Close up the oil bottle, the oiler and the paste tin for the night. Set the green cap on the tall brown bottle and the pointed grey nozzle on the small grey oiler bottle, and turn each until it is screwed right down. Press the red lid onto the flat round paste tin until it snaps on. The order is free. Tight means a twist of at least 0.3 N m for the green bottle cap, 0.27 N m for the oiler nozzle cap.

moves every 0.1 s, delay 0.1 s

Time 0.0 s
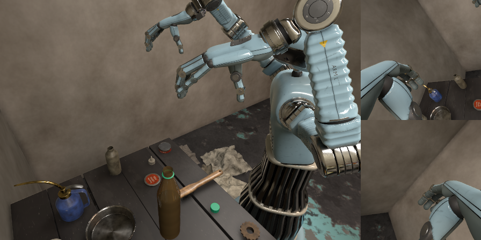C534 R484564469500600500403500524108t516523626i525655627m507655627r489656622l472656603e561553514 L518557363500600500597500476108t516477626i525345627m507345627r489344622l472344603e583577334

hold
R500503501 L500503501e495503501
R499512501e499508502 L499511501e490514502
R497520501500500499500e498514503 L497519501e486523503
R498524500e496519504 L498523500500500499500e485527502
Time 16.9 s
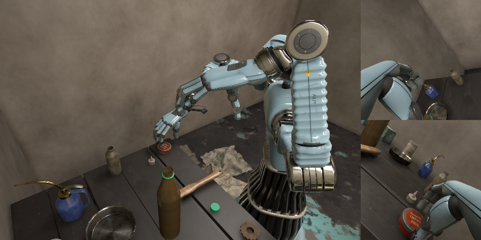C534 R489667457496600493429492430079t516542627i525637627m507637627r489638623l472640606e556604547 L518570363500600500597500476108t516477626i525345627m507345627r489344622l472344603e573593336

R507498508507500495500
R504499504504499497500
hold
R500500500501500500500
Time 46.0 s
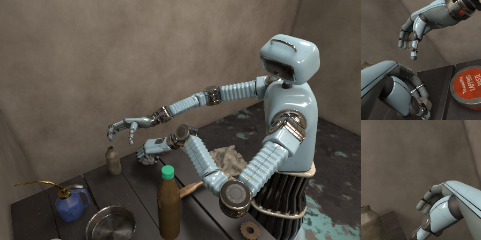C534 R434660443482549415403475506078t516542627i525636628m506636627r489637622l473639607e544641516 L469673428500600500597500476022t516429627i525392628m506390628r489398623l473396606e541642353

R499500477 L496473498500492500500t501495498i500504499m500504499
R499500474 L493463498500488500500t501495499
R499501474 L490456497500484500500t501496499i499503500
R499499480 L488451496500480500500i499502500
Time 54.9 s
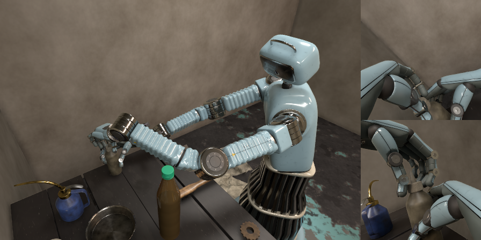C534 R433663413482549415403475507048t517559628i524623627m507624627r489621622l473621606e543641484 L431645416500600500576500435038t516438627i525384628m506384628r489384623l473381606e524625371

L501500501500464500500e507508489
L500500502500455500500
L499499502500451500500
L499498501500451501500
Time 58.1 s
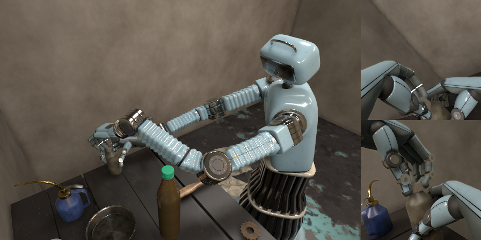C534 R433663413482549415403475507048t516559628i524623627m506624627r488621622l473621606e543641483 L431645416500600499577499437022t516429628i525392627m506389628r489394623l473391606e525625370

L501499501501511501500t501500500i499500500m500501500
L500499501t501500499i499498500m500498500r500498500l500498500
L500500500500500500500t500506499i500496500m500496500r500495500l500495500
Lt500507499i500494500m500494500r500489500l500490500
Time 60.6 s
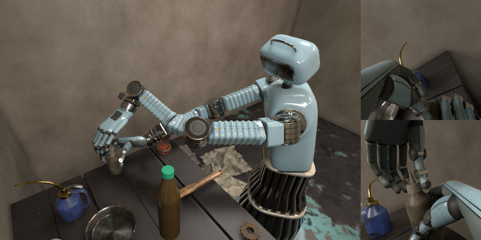C534 R433663413482549415403475507048t515559628i525623628m507625627r489622622l473621606e543640483 L430645416500600500555500584037t516438627i524384627m506384627r489383623l473381606e515615414

L502499501499493500500t500490500i500502500m500503500r500506500l500505500
Lt500493500i500502500r500504500l500504500
Lt501487496i499507498m500504498r500503500l500503500
Lt501484495i499513497m500509498
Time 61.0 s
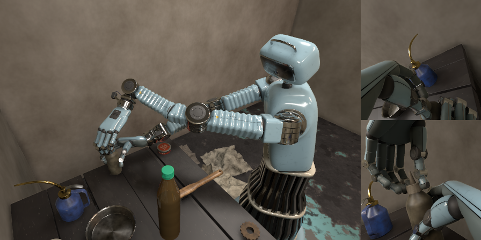C534 R433663413482549415403475507048t515559628i525623628m507625627r489622622l473621606e543640483 L430645416500600500546500589026t516430627i524389627m506387627r489390623l473387607e516613420

L501500500t501490497i500509499m500508499
L501500500500505500500t501490498m500509499r500502500l500502500
L501500500500514500500t501489498i499507499
Rt501509499 L500500500501523499500t501488497i499509498m500510498e499519448
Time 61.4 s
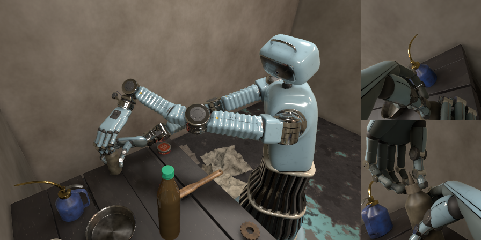C534 R433663413482549415403475507048t515559628i525623628m507625627r489622622l473621606e543640484 L430645416500600499551501586021t517427626i525393627m506388627r489394623l473392607e515617412

L501500500501532499500t501486496i499510498
L502500500500540500500t501488496i499508498m500507498
L502500499501545500500t500492497i499504499m500505499
L502500500501547499500t500495497i499502499
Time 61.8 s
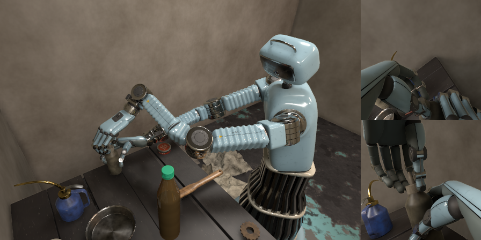C534 R433663413482549415403476507048t516559628i525623628m507625627r489621622l473621606e543641484 L430645416500600499586501550019t516427627i525394627m506388627r489394623l473392607e519625385

L502500500500548499500t500496498i500501500m500504500e521504450
L502500500501548500500t500497498i500501500m500505499
L502499499501548500500
L501499499501546500500t499495498
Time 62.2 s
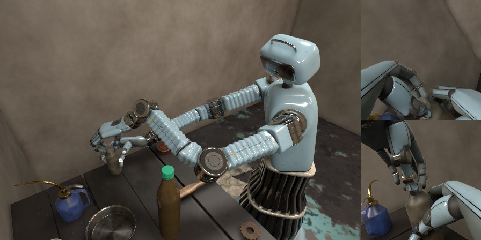C534 R433663413482549415403475507048t516559628i525623628m507624627r489621622l473621606e543640483 L431645416501600499598499482021t518429627i525393627m506390627r489394623l473392607e526626368

L501499500502538500500t497494499i499506499m500507499r500504500l499504500
L501499500502529500500t496492497i499507499
L501498500501517501500
Lt494495497i500503500m501504500
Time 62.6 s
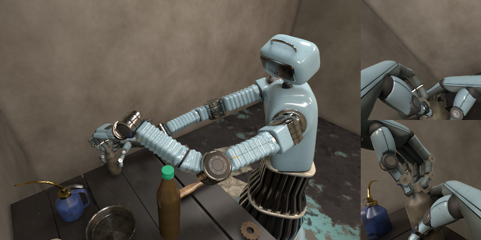C534 R432663413481549415403475508048t517558628i525623628m507624627r489621621l473621606e543640482 L431645416500600500577500437018t521427627i524394627m505391627r489398623l472395607e525625370

L501499501500502500500t493496498
hold
Lt493494498i500505499m501506499
R503499500 L501499500500500500500t495496498i500504499m501505499
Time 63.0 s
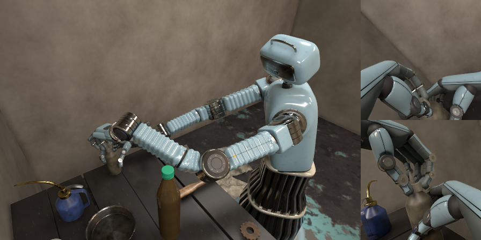C534 R432663413481549415403475508048t517558628i525623628m507624627r489621621l473621606e543640482 L431645416500600500576500435019t521428626i525394627m505391627r489398623l472396607e525625371

L501499500500496500500t498498499i500501500m500501500
L501499500500493500500t500501500i500499500m500499500r500499500l500499500
L501499500500492500500t500502502i500496500m500496500r500496500l500496500
L501499501500494500500t499507502i500494500m500494500r500494500l500494500
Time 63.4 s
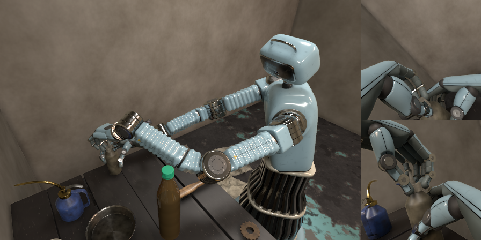C534 R432663413481549415403475508048t517558628i525623628m507624627r489621621l473621606e543641483 L431645416500600500581500442020t522428626i525393627m505390627r489398623l472395607e526626369

L501499501500497500500t497518501i500485500m500484500r500486501l501482501
Lt496514498m501490500r500486500l500483500
Lt496511499r500486499l500486499
Lt497501500
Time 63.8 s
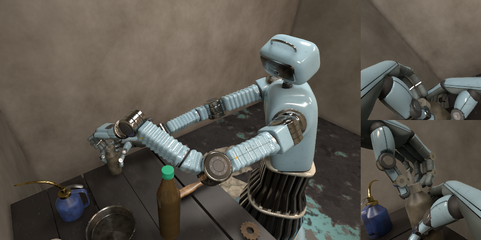C534 R433663413482549415403475507048t516559628i525623628m507624627r489621622l473621606e543640483 L431645416500600500584500446049t519443627i525379627m506377627r489383623l472378607e526626368

hold
Lt499497498
Rt499510499i500491499 Lt500503499i500496500m500497500r500496500l500496500
Rt500505500i500496500m500497500r500499500 L500497500t500511500i500490500m500491500r500490500l500491500
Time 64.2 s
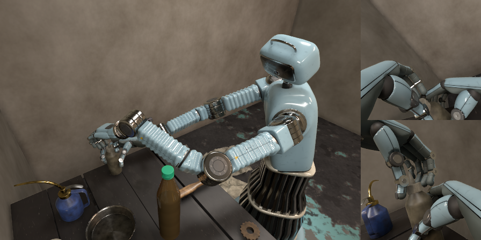C534 R433663413482549415403475507048t516559628i525623628m507624627r489621622l473621606e543640484 L431645416500600500584500445050t516444628i525378627m506377627r489377622l472374606e526626368

Rt500499500i500501500m500501500r500501500 L500494500t500510500l500491500
Rt500497500i500502500m500502500r500502500l500503500 L501488500
Rt500496500i500504500m500504500r500504500l500505500 L501482500
Rt500486500i500511500m500511500r500512501l500513500 L501475500r500499500
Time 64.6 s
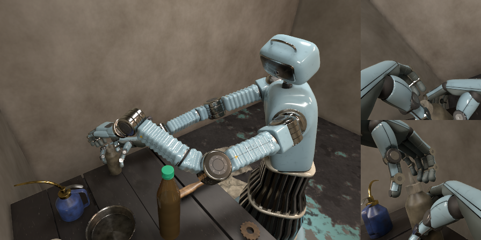C534 R433663413482549415403475507053t516556628i525625628m507626628r489623622l473622606e543641484 L431641416500600500584500445069t516454628i525368627m506369627r489368622l472365606e525624369

Rt500482499i500515499m500514499r500515500l500516500 L501471500
Rt500487499i500509499m500508499r500511500 L501467500
Rt500495500i500502500m500501500r500504500 L500465500
Ri500498500 L500467501
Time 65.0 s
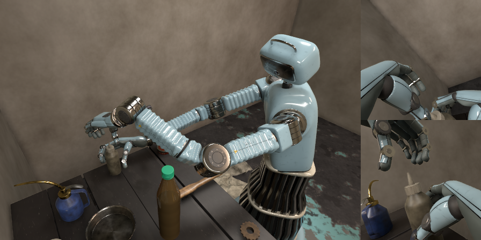C534 R433663413482549415403475507080t516541627i525638627m507639627r489637622l473639606e543641484 L431629416500600500584500445069t516454628i525368627m506368627r489367622l472365606e523616372

Rt500501500 L501470501
Rt500501500 L501477501
L501484500
R500499503 L500491500
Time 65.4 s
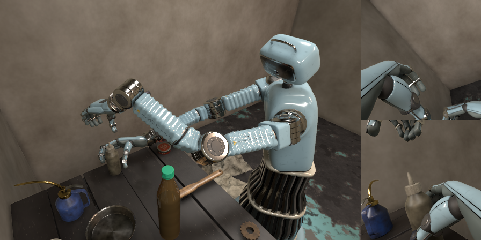C534 R433663413482549415403475507078t516542628i525636627m507637628r489637623l473640606e543641484 L431617416500600500584500445069t516454628i525368627m506368627r489367622l472365606e522609376

R500498507
R500497514
R501495520
R501494527
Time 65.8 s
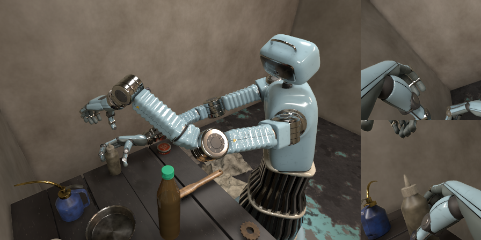C534 R433663416482549415403475507078t516542628i525636627m507637628r489637623l473640606e542642488 L431616416500600500584500445069t516454628i525368627m506368627r489367622l472365606e522609376

R501493531
R501492534
R501492537
R501493536
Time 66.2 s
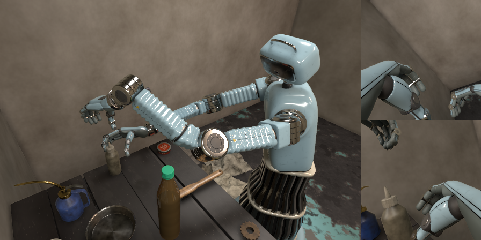C534 R433660431481549415403475507078t516542628i525636627m507637628r489637623l473640606e542642506 L431616416500600500584500445069t516454628i525368627m506368627r489367622l472365606e522609376

R501493532
R501494525
R501496517
R500498509
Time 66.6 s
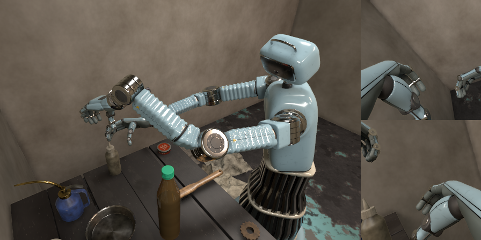C534 R433657443482549415403475507078t516542628i525636627m507637628r489637623l473640606e543639515 L431616416500600500584500445069t516454628i525368627m506368627r489367622l472365606e522609376

R500498503
hold
hold
hold
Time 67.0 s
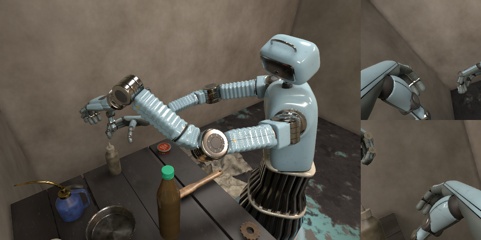C534 R433657445482549415403475507078t516542628i525636627m507637628r489637623l473640606e543638517 L431616416500600500584500445069t516454628i525368627m506368627r489367622l472365606e522609376

hold
hold
hold
hold
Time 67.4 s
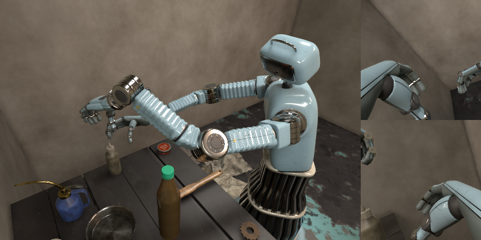C534 R433657445482549415403475507078t516542628i525636627m507637628r489637623l473640606e543638517 L431616416500600500584500445069t516454628i525368627m506368627r489367622l472365606e522609376

hold
hold
